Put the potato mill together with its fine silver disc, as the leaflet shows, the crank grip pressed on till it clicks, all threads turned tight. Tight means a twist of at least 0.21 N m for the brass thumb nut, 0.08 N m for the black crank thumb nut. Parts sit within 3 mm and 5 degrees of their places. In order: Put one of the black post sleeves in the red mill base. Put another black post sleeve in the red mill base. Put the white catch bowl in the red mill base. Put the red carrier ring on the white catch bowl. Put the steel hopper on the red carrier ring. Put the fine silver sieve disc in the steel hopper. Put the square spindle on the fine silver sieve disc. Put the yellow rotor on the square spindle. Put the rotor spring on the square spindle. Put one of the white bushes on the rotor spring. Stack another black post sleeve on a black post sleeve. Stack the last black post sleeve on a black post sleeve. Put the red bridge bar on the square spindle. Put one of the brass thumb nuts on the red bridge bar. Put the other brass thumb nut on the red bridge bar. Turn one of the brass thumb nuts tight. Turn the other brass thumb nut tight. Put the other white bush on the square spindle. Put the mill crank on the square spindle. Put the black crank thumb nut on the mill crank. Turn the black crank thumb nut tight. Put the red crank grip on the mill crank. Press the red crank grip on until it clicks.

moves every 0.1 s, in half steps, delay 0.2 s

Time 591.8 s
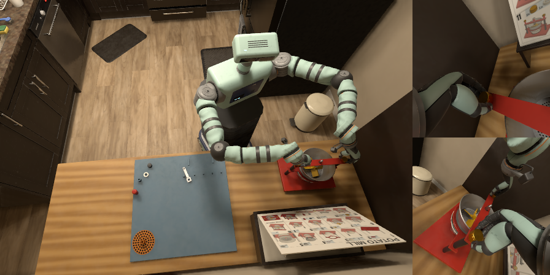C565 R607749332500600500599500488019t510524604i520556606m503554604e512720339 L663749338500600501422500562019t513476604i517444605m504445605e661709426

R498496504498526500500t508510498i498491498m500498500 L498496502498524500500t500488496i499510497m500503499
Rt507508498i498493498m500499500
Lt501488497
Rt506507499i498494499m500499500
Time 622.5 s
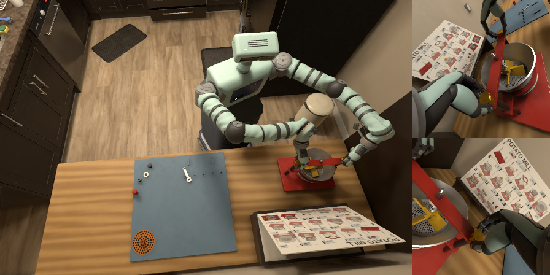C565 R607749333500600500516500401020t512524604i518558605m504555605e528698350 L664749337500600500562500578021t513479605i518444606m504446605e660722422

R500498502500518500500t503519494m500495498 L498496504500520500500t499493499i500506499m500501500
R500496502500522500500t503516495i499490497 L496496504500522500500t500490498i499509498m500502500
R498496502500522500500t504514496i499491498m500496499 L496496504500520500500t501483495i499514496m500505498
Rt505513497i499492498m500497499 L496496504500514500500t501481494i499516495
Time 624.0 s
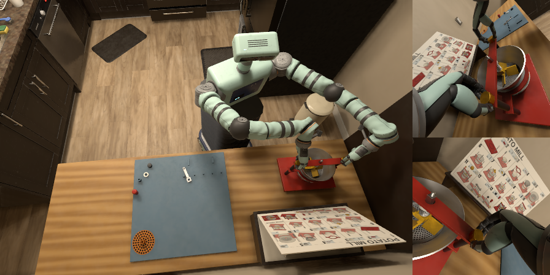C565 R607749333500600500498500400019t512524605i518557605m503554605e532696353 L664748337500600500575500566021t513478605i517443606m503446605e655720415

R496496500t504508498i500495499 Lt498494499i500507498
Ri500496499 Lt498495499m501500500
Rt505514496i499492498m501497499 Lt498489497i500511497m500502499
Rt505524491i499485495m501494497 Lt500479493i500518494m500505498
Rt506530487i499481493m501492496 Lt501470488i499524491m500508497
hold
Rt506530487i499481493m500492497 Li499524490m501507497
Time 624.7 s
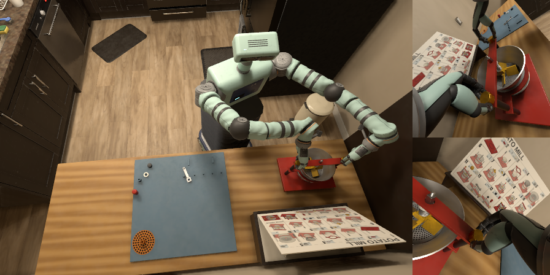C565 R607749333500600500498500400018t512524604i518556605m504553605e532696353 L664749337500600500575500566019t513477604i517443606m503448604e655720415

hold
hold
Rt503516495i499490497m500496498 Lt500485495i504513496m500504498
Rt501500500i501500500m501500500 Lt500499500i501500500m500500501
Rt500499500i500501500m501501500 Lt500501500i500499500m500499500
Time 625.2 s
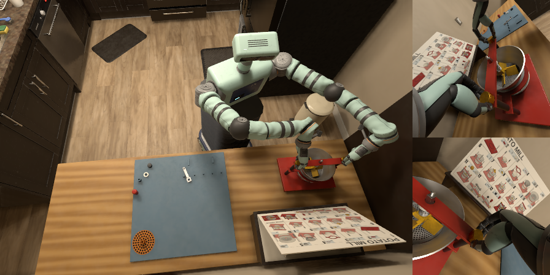C565 R607749333500600500498500400018t512524604i518556605m503553605e532696353 L664749337500600500575500566018t513477605i513444605m503448604e655720415

Rt500499500i500502500m500502500 Lt500501500i499499500m500498500
Rt500499500i500502500m500503500 Lt500502500i499498500m500498500
Rt501498500i500503500m500503500 Lt500502500i499498500m500497500
Rt501494499i500505500m500507500 Lt499506500i501494500m500492500
Ri500503500 Lt499505500i502496500m501492500
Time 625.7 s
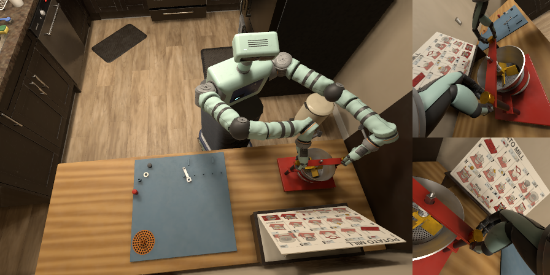C565 R607749333500600500498500400024t512521605i518559605m503556605e532696353 L664748337500600500575500566024t513480605i513441606m503445605e655720415

Rt500497500 Li502498499
Lt500501500i503500500
hold
Li502500500
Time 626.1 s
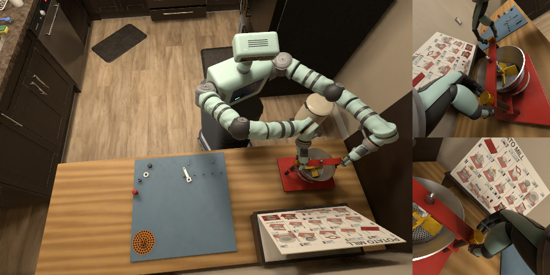C565 R607749333500600500498500400033t512516604i518562605m503562605e532696353 L664748337500600500575500566034t513484605i516437605m504437605e655720415

L494498502500498498500i501501500
R496498502500498500500 L494498502500496498500
R496498502500490500500 L496496504500490500500m500501500
R498496500500480500500i499500500 L496496504500482500500
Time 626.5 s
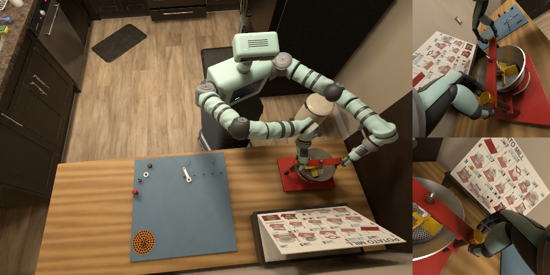C565 R607749333500600500500500400033t512516605i518562605m503562605e532696353 L664749337500600500574500568034t513484605i518438606m504437605e655720416

R498496500500462500500e471528473 L496496504500464500500
R496498502500440500500 L496496504500440500500e541500555
R496498502500424498500 L496498502500424500500
R496496502500420498500 L496496502498420500500
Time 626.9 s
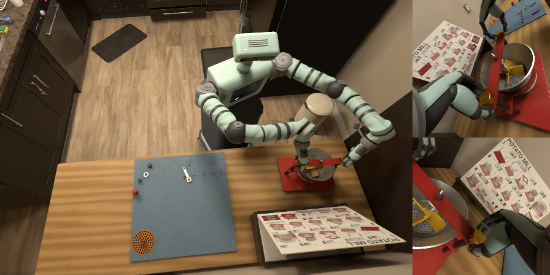C565 R607749333499600500528500404033t512516605i517562605m503562605e525701347 L664749337500600501552499585034t513484605i518438606m504438605e662721425

R494498500500420500500 L496496502498420500500
R496498498500420500500 L498496502500420500500
R498498498500438498500 L498496502500438502500
R498498500500470498500 L498496500498470502500
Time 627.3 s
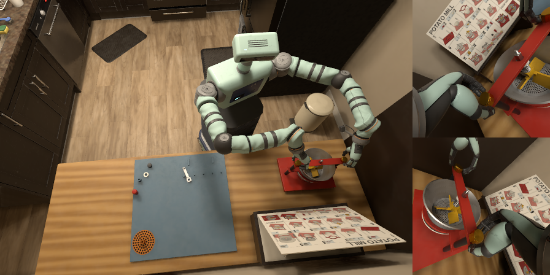C565 R607749333499600500578500438033t512516605i517562605m503562605e514711340 L664749337501600500493500600034t513484605i518438606m504438605e666716433

hold
hold
L498496504
hold
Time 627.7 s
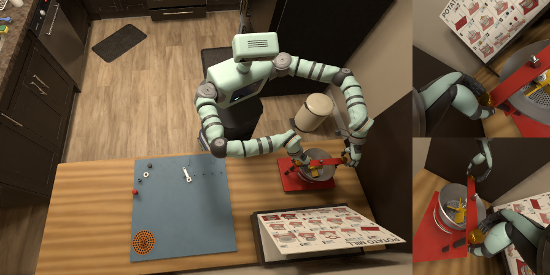C565 R607749333500600499586500449033t512516605i517562605m503562605e513714340 L664749337500600500480500598034t513484605i518438606m504438605e666714434

hold
L496496500
hold
R498496502
hold
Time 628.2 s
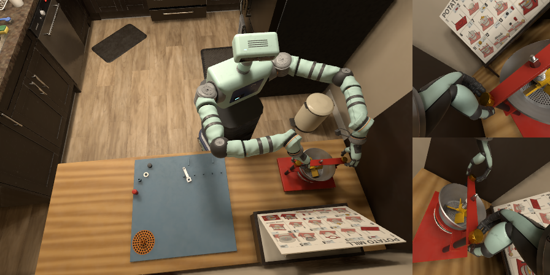C565 R607749333500600500586500448033t512516605i517562605m503562605e513714340 L664748337500600500480500598034t513484605i518438606m504438605e666714433

hold
Rt500503500i500497500m500498500 Lt500496500i500504500m500502501
Rt500505500i500495500m500496500 Lt500494500i500506500m500504501
Rt500505500 Lt500494500i500506500m500505500
Rt500505500i500495500m500496500 Lt500495500i500506500m500506500
Rt500505500i501500500m500496501 Lt500500499i500506500m500506500
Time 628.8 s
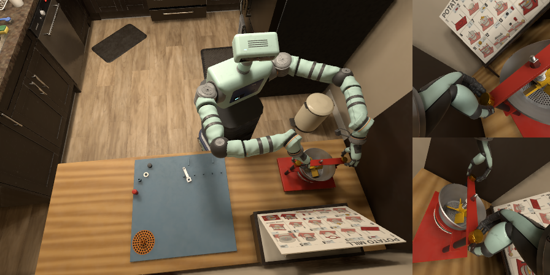C565 R607749333500600500586500448026t512520605i517558605m503559605e513714340 L664748337500600500480500598026t513480605i518443606m504441606e666714434

Rt501500500m500496501 Li500502500m500506500
Rt500499500m500495500 Li500501499m500506499
Rm500494500 Lm500506499
Rt500507498i499496499m500498499 Lt500492499i500508498m500502499
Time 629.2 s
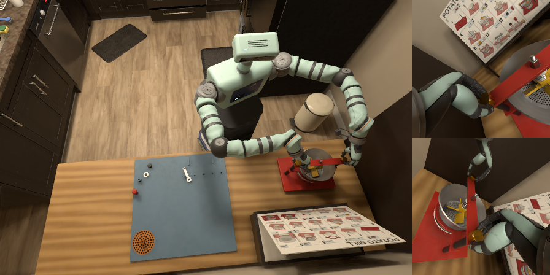C565 R607749333500600500586500448023t513521605i518559606m503555606e513714340 L664748337500600500480500598022t513481604i518445606m504448606e666714433

Rt501518495i499489497m500495497 Lt502478494i499517495m500506497
Rt502520494i499488497m500495497 Lt503471490i499521493m500508496
Rt502522493i500486496m501493497 Li499520492m500509496
R498496502500502500500t502525491i499484495m501492497 L498496502500502500500t503472490i499521492m500509496
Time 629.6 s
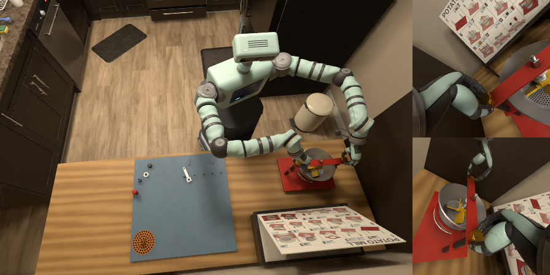C565 R607749333500600500586500448019t513523604i518557605m503553605e513714340 L664749337500600500480500598018t513479604i518447606m503449605e666714434

Rt503529488i499481493m501491496 L496496502500504500500t503471489i498522491m501509496
R498496504500506500500t503532485i499479492m500490495 L496496502500506500500t504467486i497524489m501510496
R498496504500516500500t504535483i500477491m500489495 L496496502500516500500t504464483i495526487m501510495
R498496502500524500500t505536481i499476490m501488494 L494496502500526500500t503462481i494527486m500511495
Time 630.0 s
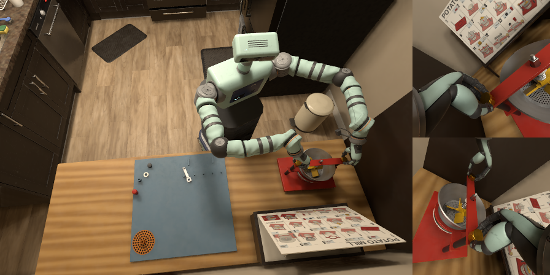C565 R607749333500600500583500445018t512524604i518556605m503552605e513713340 L664749337500600500484500599017t514479604i521447606m504451605e666715434

R498496504500526500500m501489495 L494496502500530500500
R500496504500526500500i491480491 L494496502500528500500i497528486
R500496502500516500500 L494496502500518500500
R498496500500506500500t509535482m501487494
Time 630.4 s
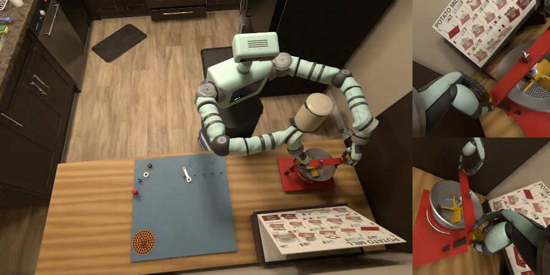C565 R607749333500600500572500431015t510525604i525552604m503553605e515710341 L664749337500600500501500600016t517478604i518446606m503452605e666717433

Ri498477490
Lt499464482i499529485m501509495
hold
Rt509536481m502490495
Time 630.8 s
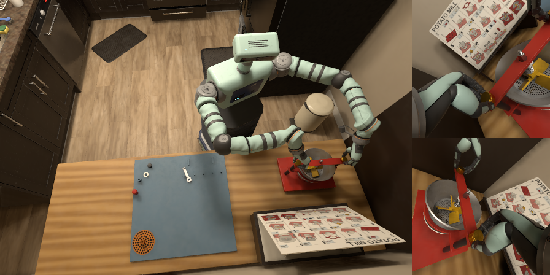C565 R607749332500600500571500429016t510524604i517555605m502551604e516710341 L664749337500600500504500600016t517478604i518446606m502452604e666717433

R498496504500506500500 L494496502500506500500
R498496504500514500500 L494496502500516500500t498463481
R500496504500520500500 L494496502500522500500
R500496504500524500500 L494496502500524500500t497463482m502508496
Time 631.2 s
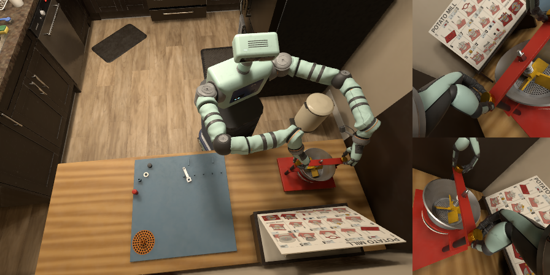C565 R607749332500600500567500426016t511524604i518555605m504551604e516709342 L664749337500600500509500600016t517478604i518446606m502453604e666718433

R498496504500518500500 L494496502500520500500
Rt512536481 L494496502500512500500t494464482i499530485
hold
hold
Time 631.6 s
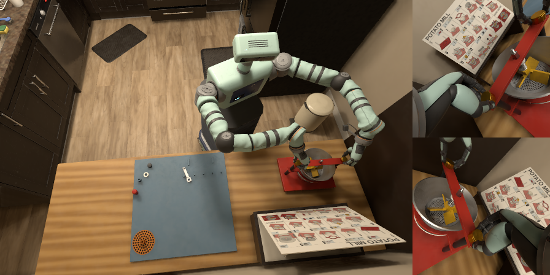C565 R607749332500600500558500418016t508525604i519555605m504552605e518707343 L665749337500600499521501598015t520478604i517446606m503453604e666719431

R498496504500510500500 L492496502502496500500t491464481m501507496
R498496504500520500500 L492496502500488500500
R498496504500522500500t514536481m499488495 L492496502500484500500
R498496502500520500500 L492496502500484500500t491464481
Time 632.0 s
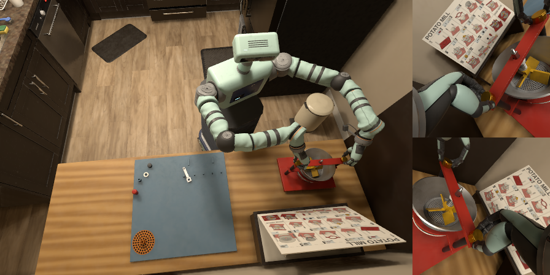C565 R607749333500600500550500414016t507525603i519555605m505553605e520705344 L664749337500600500514500599016t519477604i517446606m503453604e666719432

hold
R498496502500506500500t517536480i498477489 L492496502500498502500
Lt493464482i499530485
Rm502491496
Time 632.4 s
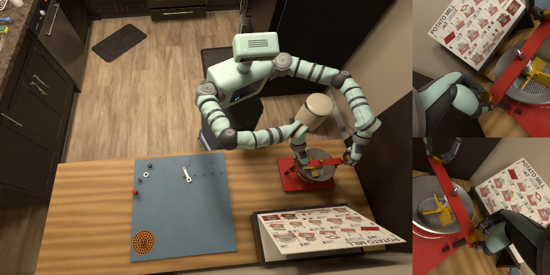C565 R607749333500600500544500410015t507526603i519555605m502551604e521704345 L664748337500600499507501600016t516478604i517446606m503452605e666718433

hold
R504496504500514498500t507534482i503478491
R506494504500524498500
R506494506500518500500
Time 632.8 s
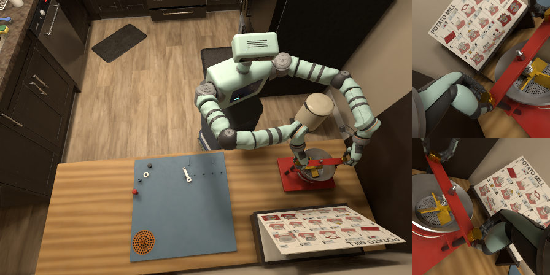C565 R606749332500600500540500408011t510526603i513554604m504546603e522703345 L664748337500600499507500600017t513478604i518446606m503451605e666718433

hold
hold
Rt507526489i503482493m500496498
Rt502509497i502494498m500499499
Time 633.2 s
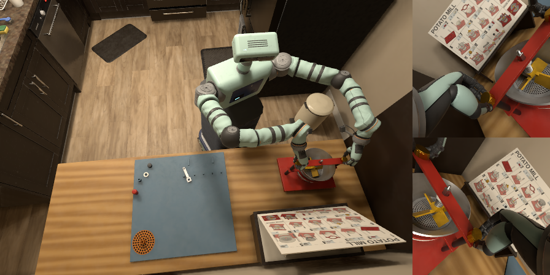C565 R606749332499600500533500405011t507527603i514554604m503547603e524702346 L664748337500600499507501600017t513478604i518446606m503451605e666718433

Rt500499500i499500500m500501500
Ri499501500
Rt501499500i499501500m500502500
R502496504t501499500i499502500m500502500
Rt502494500i500506500m500508500
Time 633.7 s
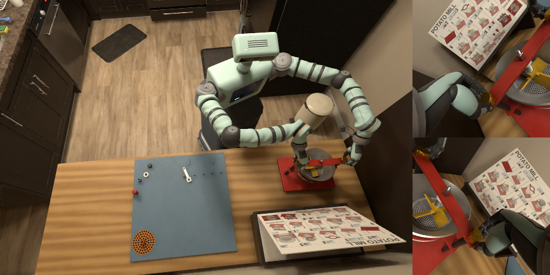C565 R607749332500600500533500405016t506524603i514556604m503549603e524702346 L664748337500600499507501600017t513478604i518446606m503451605e666718433

Rt505491500i501510500m500513501
Rt507491501i502507501m501514502
Rt505496501i502502501
Rt502500501i503498501m501502501
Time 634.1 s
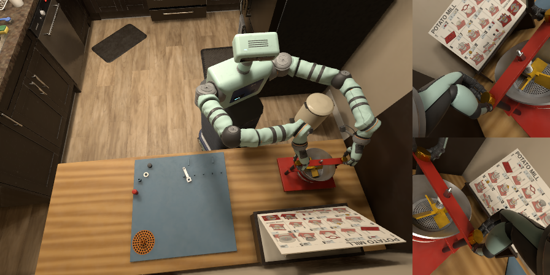C565 R607749333500600500533500406031t509518603i514564604m503559604e524702346 L664748337500600499507501600017t513478604i518446606m503451605e666718433

Ri503497500
R496496502500496500500m500498500
R496496502500486500500
R496498502500470498500
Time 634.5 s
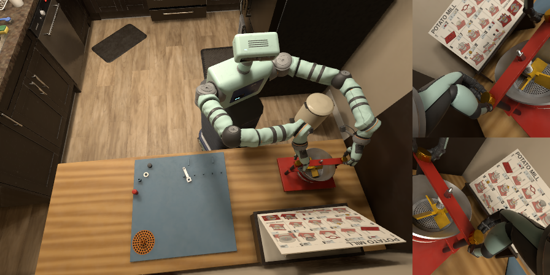C565 R607749333500600500533500406035t512516604i517563605m504563605e524702346 L664748337500600499507501600017t513478604i518446606m503451605e666718433

R496498502502440498500
R496496502500412500500
R496496502500400500500
R496496502500406498500
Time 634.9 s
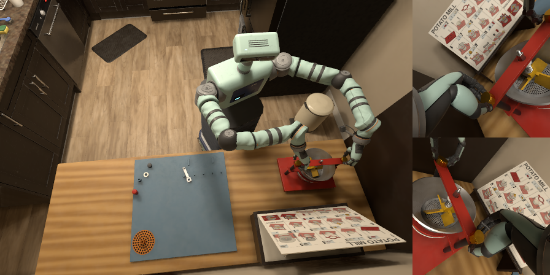C565 R607749333500600500563501423034t512516605i518563605m504563605e516710341 L664748337500600499507501600017t513478604i518446606m503451605e666718433

R496498500500440498500
L494498502
R498496502
hold
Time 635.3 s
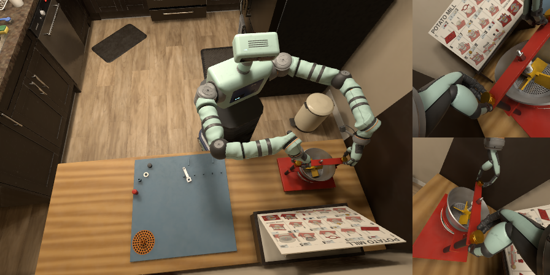C565 R607749333500600500594500467034t512516605i518563605m504563605e512717339 L664748337500600499507501600017t513478604i518446606m503451605e666718433

Rt500503500i500498500m500497500
Rt500505500i500495500m500495500
R496498502m500495500
Rt500505500i500495500m500495500 Lm501508497
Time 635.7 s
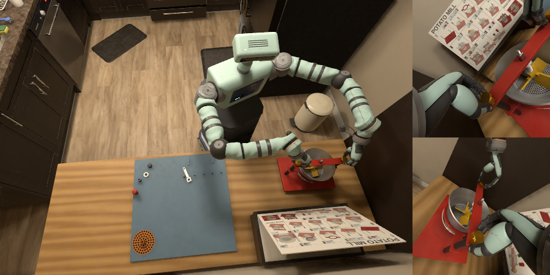C565 R608749333500600500594500467030t512518605i518561605m504560605e512717339 L664748337500600499507501600017t513478604i518446606m503451605e666718433

Rt500505500i500495500m500495500
R496496502t500499500i500495500m500495500
Rt500501500i500499500m500499500
Rt502517495i499491497m500495498
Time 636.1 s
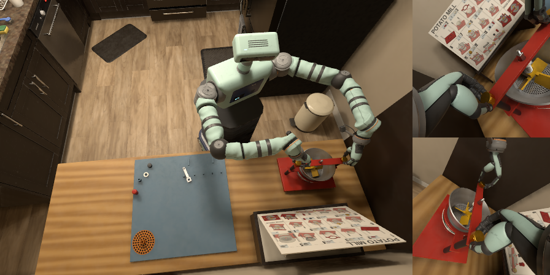C565 R608749333500600500594500467023t512520605i518556606m504556606e512717339 L664748337500600499507501600017t513478604i518446606m504451605e666718433

Rt504532486i499481492m500490495
Rt505540478i499475488m500486493
Rt505538480
Rt504538480i499475489m501485494
hold
R496496498500502500500i500475488
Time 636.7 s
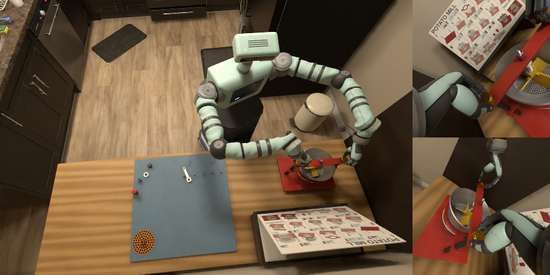C565 R608749334500600500594500467017t513524604i517554605m502555605e512717339 L664748337500600499507501600017t513478604i518446606m504451605e666718433

R496496498500506500500
R496496498500516500500
R496496498500522500500
R496496498500524500500
R494496498498526500500
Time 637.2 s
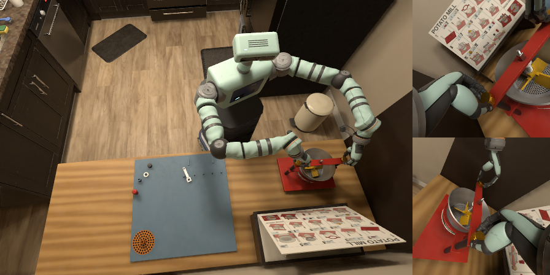C565 R608749334500600500592500460018t512524604i516554605m503555605e513716339 L664748337500600499507501600017t513478604i518446606m504451605e666718433

R494496498498528500500
R494496496500526498500
R492496496500516500500t509538479i500477489m501483492
hold
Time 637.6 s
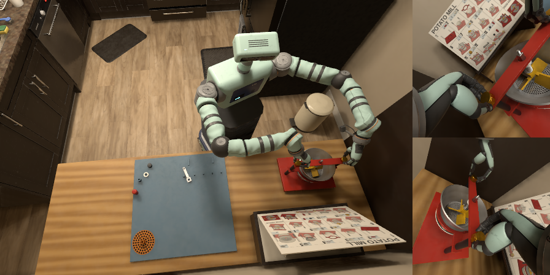C565 R608749334500600500583500444017t508524604i517553604m503556606e514713340 L664748337500600499507501600017t513478604i518446606m504451605e666718432

hold
hold
R494496496500510500500
R494496496500518500500t511538480
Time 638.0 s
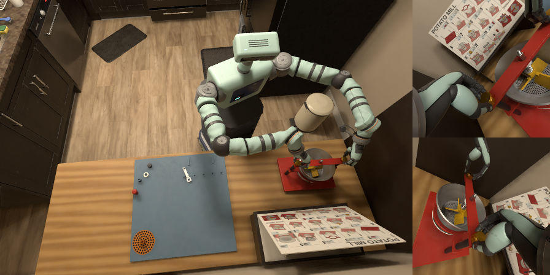C565 R608749334500600500580500441017t508525604i519552604m503556606e514712340 L664748337500600499507501600017t513478604i518446606m504451605e666718432

R492496496498520500500
R492496494498518500500
R492496494500512500500t513538479i498479490m501482491
hold
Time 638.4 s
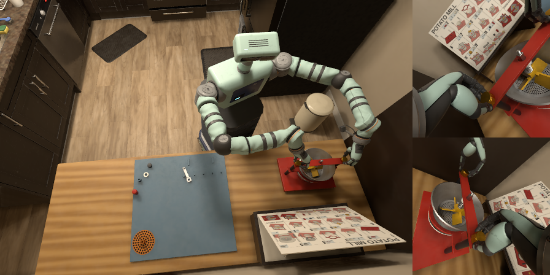C565 R608749334500600500572500431017t507524604i519551604m503556606e516710341 L664748337500600499507501600017t513478604i518446606m504451605e666718432

R492496496500504500500
hold
hold
R492496496500514500500
R490496496500528500500t513538479
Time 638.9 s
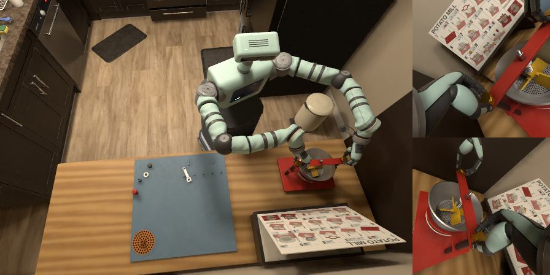C565 R608749334500600500571500430017t509524604i518552604m503556605e516710341 L664748337500600499507501600017t513478604i518446606m504451605e666718432

R492496496500532500500
R492496496498530500500
R490496496498520500500
hold
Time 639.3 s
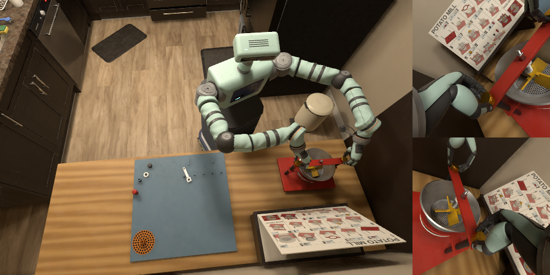C565 R608749334500600500556500417017t510524604i518552604m502556605e519707343 L664748337500600499507501600017t513478604i519446606m504451605e666718432

hold
Rt509531486i499483493m501486494 Lt498472488i498524489m500506497
Rt503511497i499494498m500495498 Lt498490497i499509497m500502499
Rt500499500i499501500m500501500 Lt500501500i500499500m500499500
R492496498t499499500i499501500m500501500 Lt500501500i500499500
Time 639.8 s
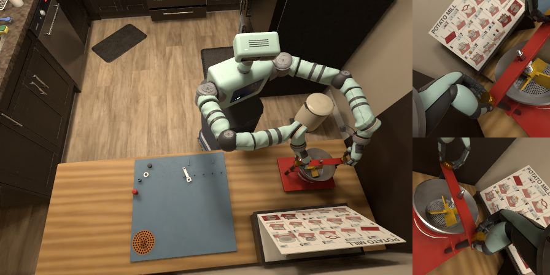C565 R608749334500600500554500416017t511524604i520552604m503557605e520706343 L664748337500600499507501600017t513478604i518446606m503451605e666718432

Rt500498500i499501500m500502500 Lt500501500i500498500m500498500
Ri499501500m500502500 Lt499502500i500498500m500497500
Rt500494500i499505500m500505500 Lt499504500i500495500m501492500
Rt501489500i499511500m500509500 Lt499509500i500491500m501485500
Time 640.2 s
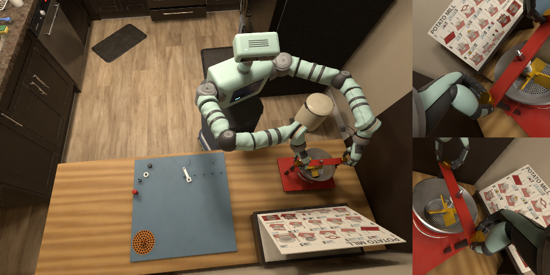C565 R608749333500600500553500415023t511521604i519556605m503559605e520706343 L664749337500600500508500600022t513481604i518443606m503449605e666718432

Rt501491500i498512500m501506500 Lt500507500i500492499m500486499
Rt502496500i499506500m501502500 Lt500503500i500496499m500492500
Ri499500500 Lm499498500
Ri500498500 Lm500501500
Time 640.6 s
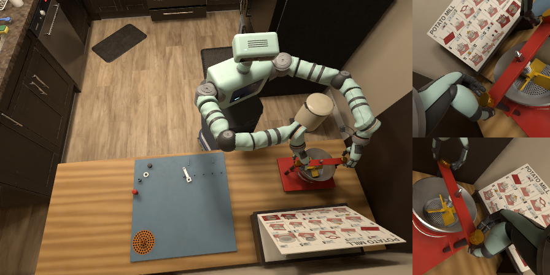C565 R607749333500600500553500415042t512512604i518567605m503566605e520706344 L664749337500600500508500600041t512488604i518435606m504434605e666718432

R498494502 L498494500
R496478502 L496480500m500501500
R492460500 L496464502
R468454493500496502500 L496458504
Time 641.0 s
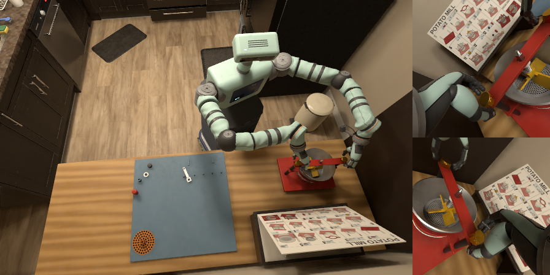C565 R608747333500600500553500415040t513513604i517566605m503565605e520705344 L664747337499600500508500600040t513487604i518435605m504434605e666717432

R442456485498492502500 L496460502
R421466478498490504500 L496474500
R407478474498488504500
R403484471498488506500 L496496502
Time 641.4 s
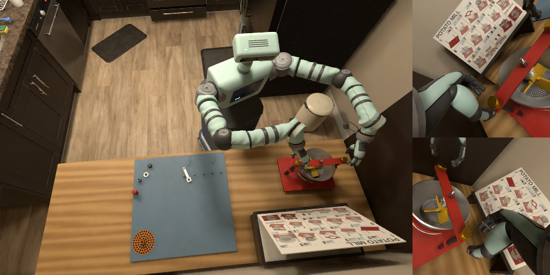C565 R597739330498600498557500418040t513513604i517566605m503565605e509701342 L664740337500600500508501600040t513487604i518435605m504435605e665714431

R403486469498488506500
R405484472498486506500
R405484474500486506500
R405484472500488506500
